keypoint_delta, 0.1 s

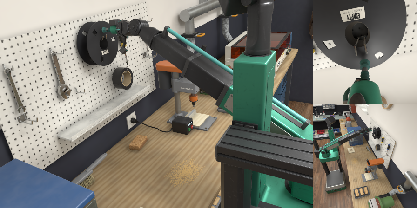R -256 223 1266, -85 6 53, -53 0 -85, 40. Camera 880, -4 43 90, 99 10 0

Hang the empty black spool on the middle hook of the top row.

R527492482502519499502518499
